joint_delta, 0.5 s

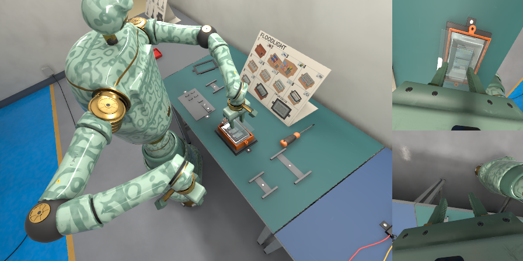R joints 60 99 -63 129 117 -95 3, 307 -429 190, 0 0 -100, -84 54 0, 52. L joints 90 -3 -105 69 115 -88 44, 475 -63 97, 0 0 -100, -83 -56 0, 45. Torso joints 346. Base. Camera 448 -625 855, -17 57 -81, 98 5 -18

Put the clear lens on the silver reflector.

R500500500500500501499500 L474481497464476517483490 B500500500
